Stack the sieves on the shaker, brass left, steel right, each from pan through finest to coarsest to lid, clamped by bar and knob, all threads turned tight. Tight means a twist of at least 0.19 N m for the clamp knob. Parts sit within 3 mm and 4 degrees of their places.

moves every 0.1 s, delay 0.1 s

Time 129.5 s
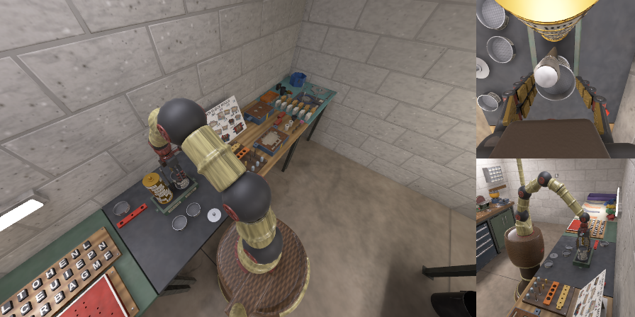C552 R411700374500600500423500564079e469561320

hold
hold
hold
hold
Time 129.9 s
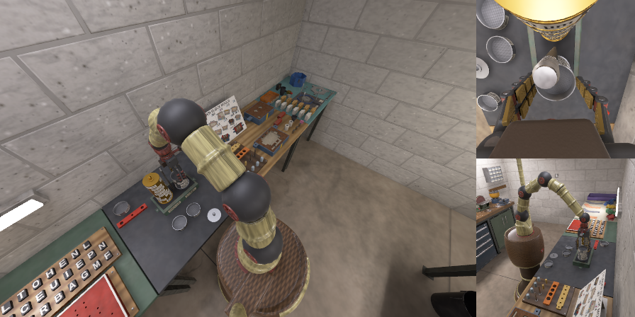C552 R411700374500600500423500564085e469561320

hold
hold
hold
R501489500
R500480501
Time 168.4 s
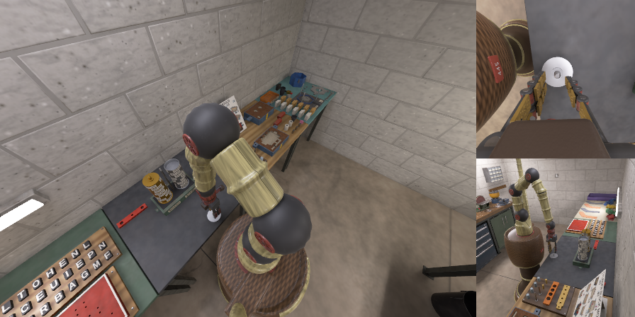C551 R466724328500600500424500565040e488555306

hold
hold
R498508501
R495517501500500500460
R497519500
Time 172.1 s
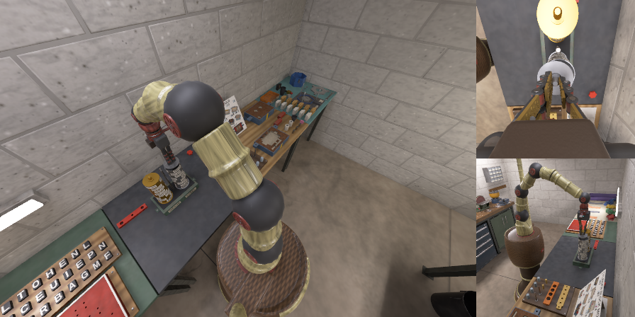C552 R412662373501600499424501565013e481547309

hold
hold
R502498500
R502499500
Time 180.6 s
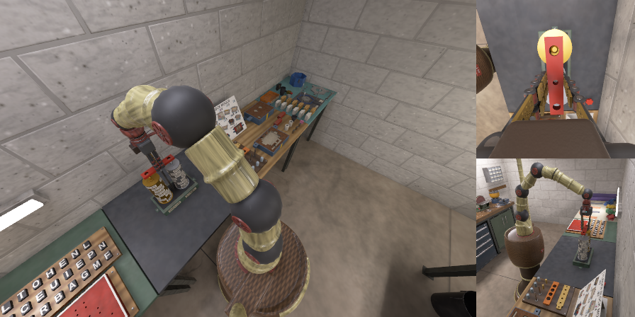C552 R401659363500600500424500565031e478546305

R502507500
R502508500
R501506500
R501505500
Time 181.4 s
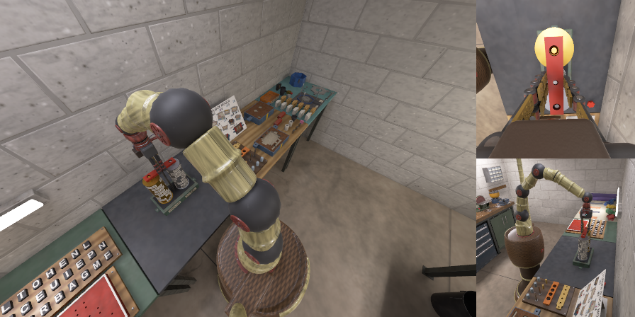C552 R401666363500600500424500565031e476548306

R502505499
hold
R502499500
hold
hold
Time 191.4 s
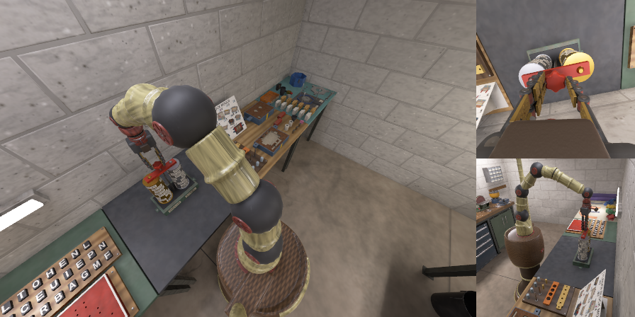C551 R401657363500600500423500437042e478546305

R502504500
R502502500
R502502500
hold
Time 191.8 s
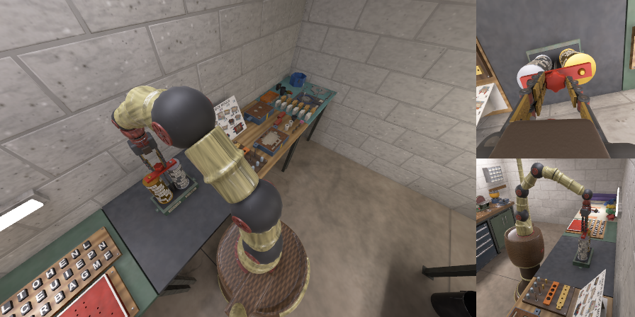C552 R401660362501600500423500437042e478547305

hold
R502502500500523500500
R501502500500546500500
R501502500500554500500
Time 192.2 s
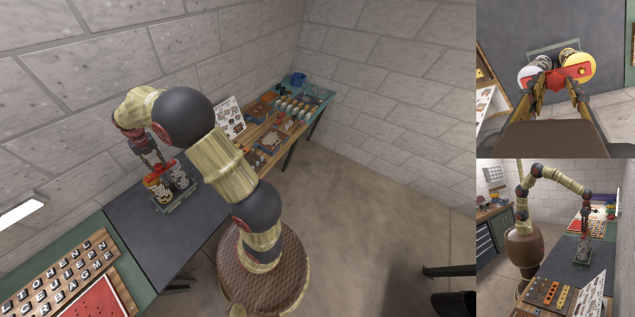C551 R401660363500600500415500447042e477547306

R501502500500555500500
R501502500501556500500
R501502500500556500500
R501502501500556500500
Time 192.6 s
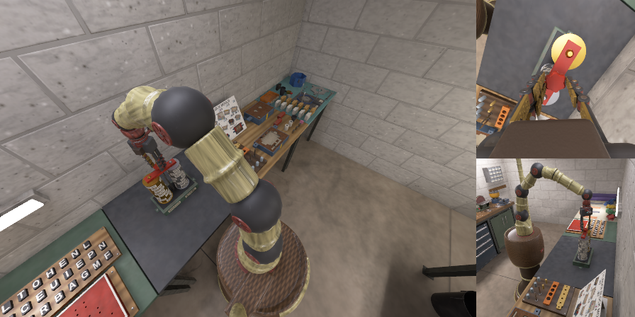C551 R400660363500600500403500526042e477547306

R501502501500556500500
R501502501500556500500
R502502501500556500500
R502502501500555500500
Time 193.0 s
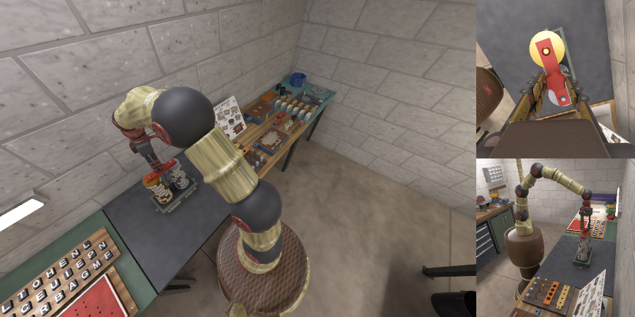C551 R400660363500600500445500583042e477547306

R502502501500555499500
R502502501500556500500
R502502501500556500500
R502502501500556500500
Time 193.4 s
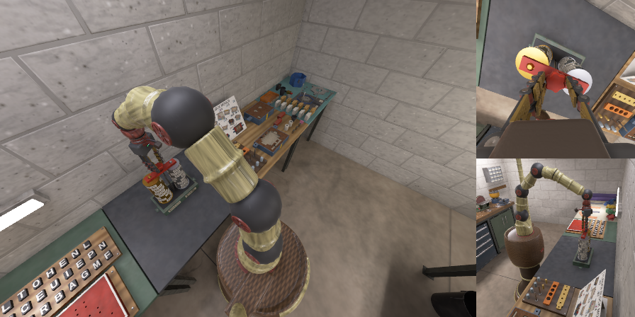C551 R400660363500600500534500594042e477547306

R503502501500556500500
R503502501500556500500
R503502501500556500500
R503502500500556500500
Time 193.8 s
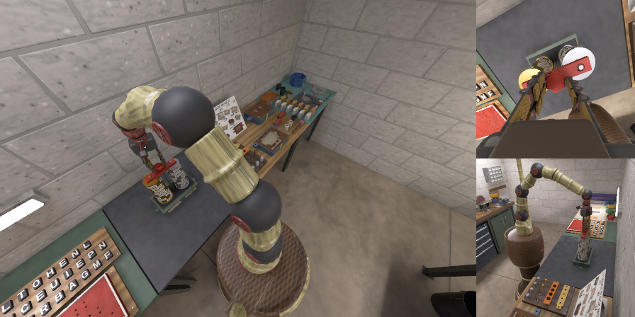C551 R401660363500600500592500538042e477547306

R503502500500556500500
R503502500500555500500
R503502500500555500500
R503502500500556499500
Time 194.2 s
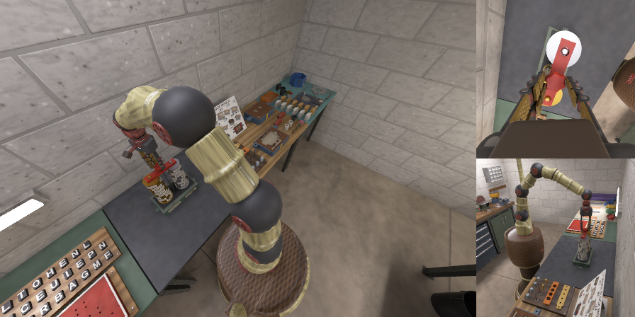C551 R401660363500600500595500467042e477547306

R503502500500556499500
R502502500500556500500
R502502499500556499500
R502502499500556499500
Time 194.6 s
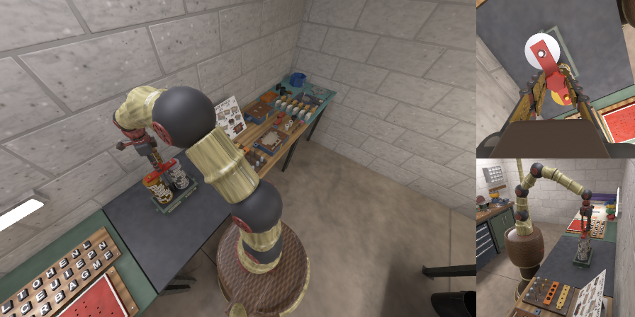C551 R401660363499600500530500405042e478547306

R502502499500552500500
R502502500500533500500
hold
hold
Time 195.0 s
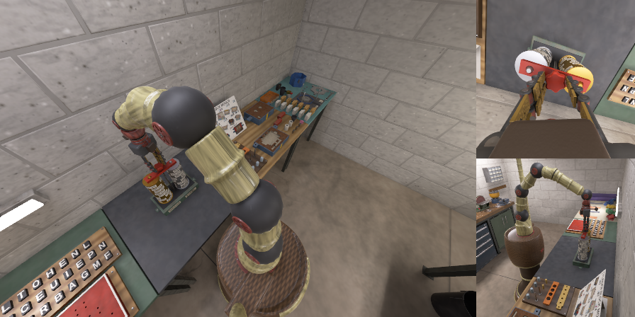C551 R401660363500600500463500407042e477547305

hold
R502502500499500500512
hold
hold
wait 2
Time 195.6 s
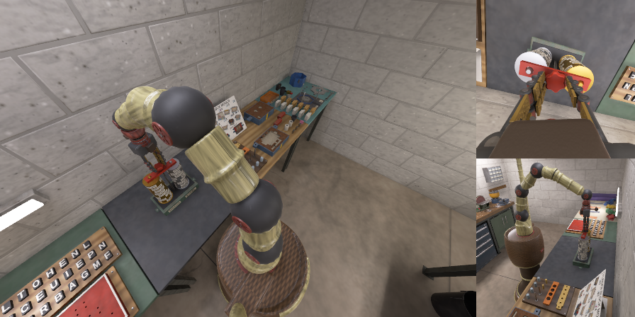C551 R401660363500600500462500408042e477547306

R502498500500500500500
hold
hold
R502497500500487500500
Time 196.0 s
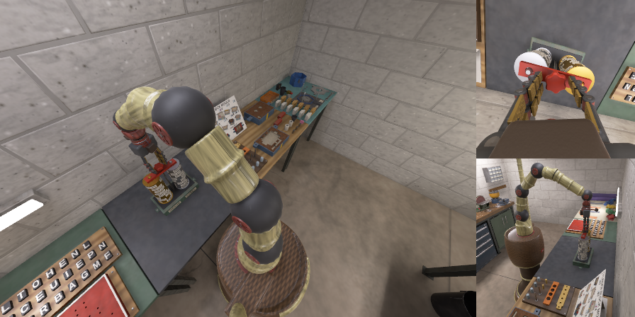C552 R401661362500600500462500408054e478547305

R502496500500464500500
R501496501500448501500
R502497501500443501500
R502498501500442500500
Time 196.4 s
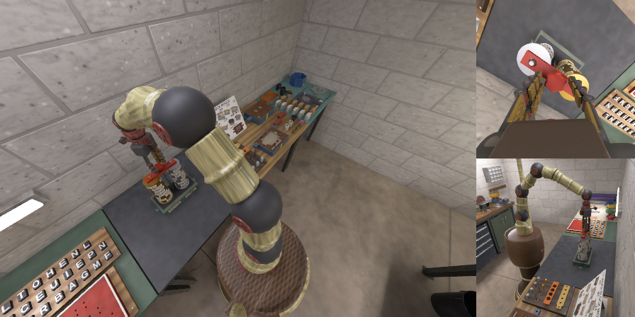C551 R401660363500600500506500400054e478547305

R502499500500442500500
R502499500500442500500
R502498501500442500500
R501498501499442500500
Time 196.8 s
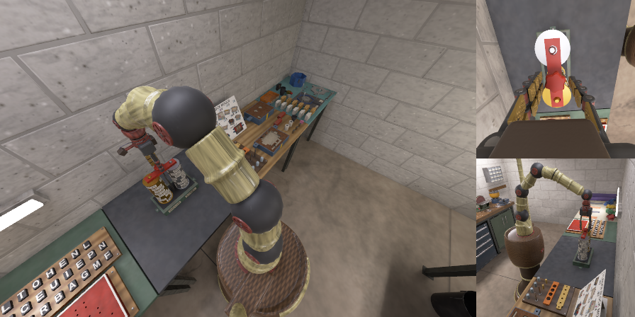C552 R401660363500600500581500441054e478547305

R501498501499442500500
R501499501500442501500
R501498500500442501500
R502498500500442500500
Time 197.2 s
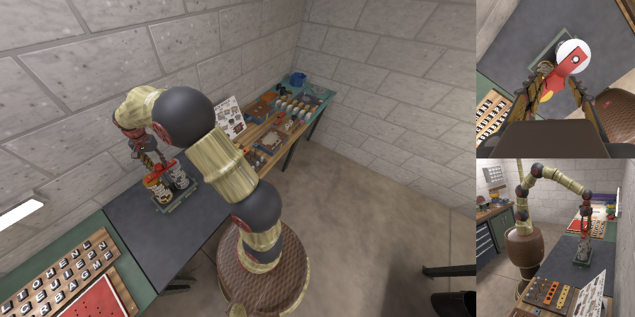C552 R401660363500600500597500524054e478547305

R501498500500442500500
R501499500500442500500
R501499500500442501500
R501499500500442501500
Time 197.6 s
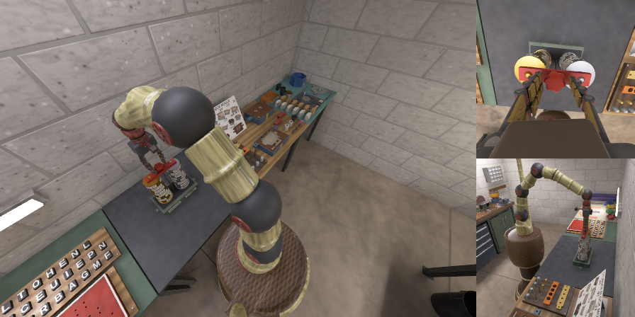C551 R401660363500600500544500590054e477547306

R501498499500442500500
R501498499500442500500
R501498499500442500500
R502499500500443500500
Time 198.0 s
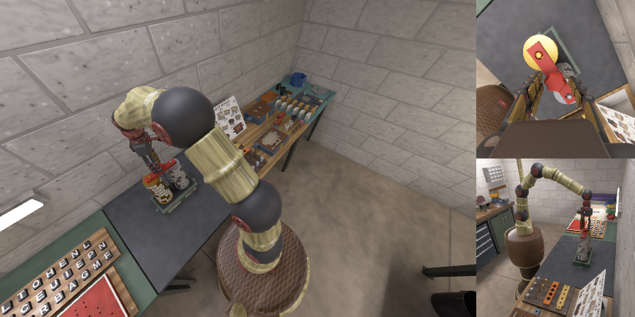C551 R400660363500600500460500591054e477547305

R502498500500443501500
R502498499499442501500
R502498499500442500500
R502499500500455500475
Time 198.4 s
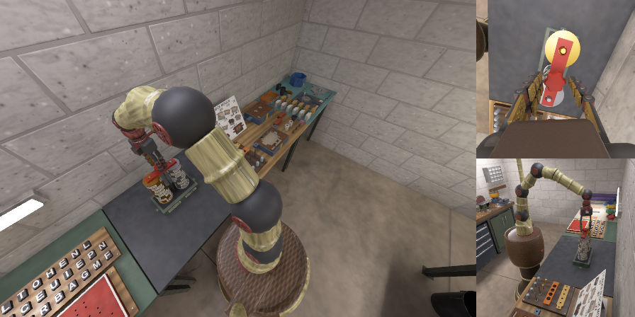C551 R401660362500600500404500528054e478547305

R502499500500478500500
hold
hold
hold
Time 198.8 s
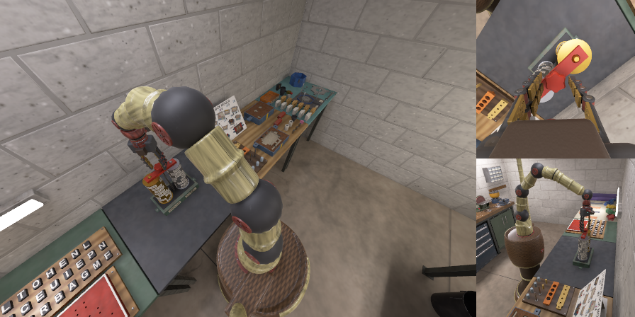C552 R401660362500600500401500487054e477547305

hold
hold
hold
hold
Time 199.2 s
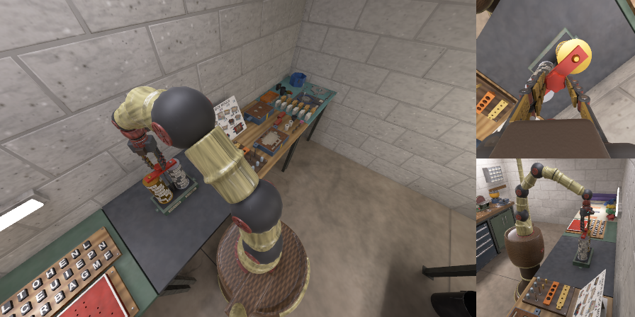C551 R401660362500600500401500488043e477547305

hold
R501498500500513500500
R501498500500536500500
R501498501500552500500
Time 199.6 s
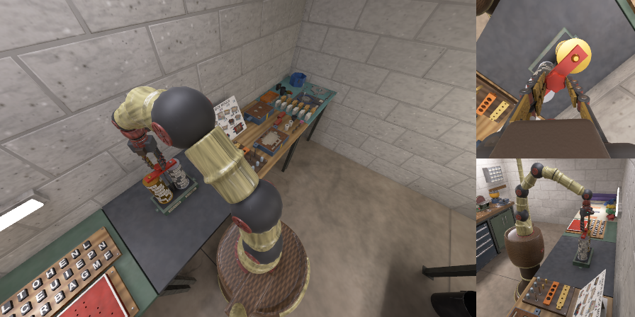C551 R401660362500600500400500495042e477547305

R501498501500557500500
R501498501500558500500
R502498501500558500500
R502498501500558500500
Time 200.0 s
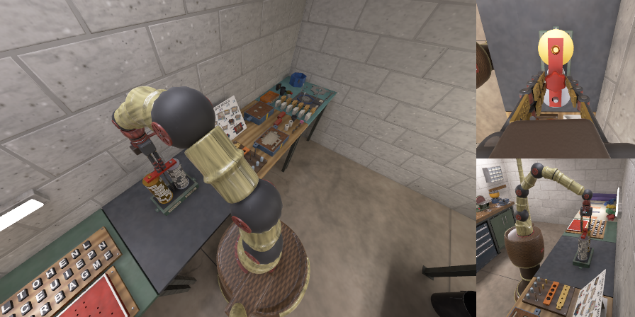C551 R400660363500600500428500570042e477547306

R502498501500559500500
R502498501500559500500
R502498501500558499500
R503498501500558499500
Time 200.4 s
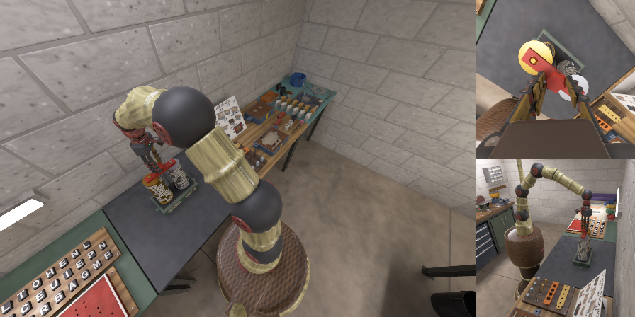C551 R401660363500600500497500600042e478547306

R503498501500558499500
R503498501500558500500
R503498500500558500500
R503498500500559499500
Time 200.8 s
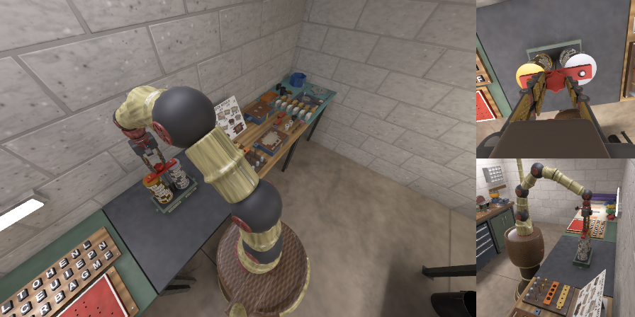C551 R401661363500600500581501558042e478547306

R503498500500559499500
R503498500500558499500
R503498500500558499500
R503498499500558499500
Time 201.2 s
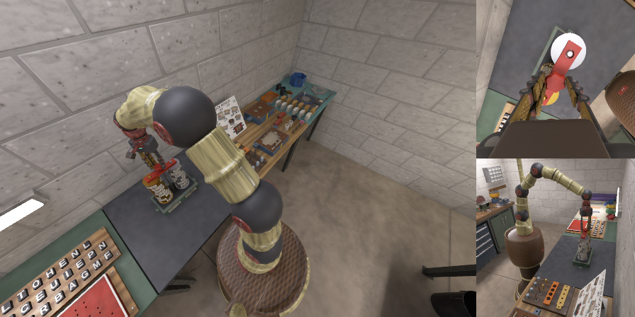C551 R401661363499600500597501474042e478547305

R502498499500558499500
R502498499500558499500
R502498499499558499500
R502498499499559499500
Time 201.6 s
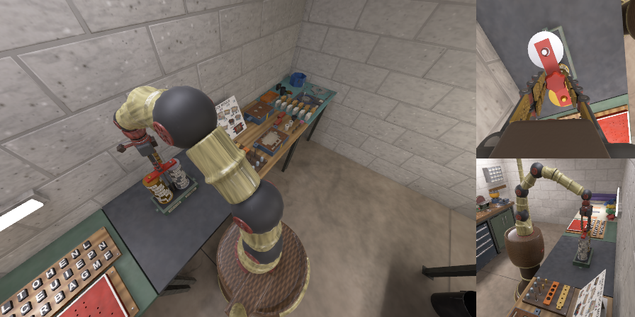C552 R401661363499600500542501409042e478546305

R502498499499559499500
R502498500499545499500
R502498500499522499500
hold
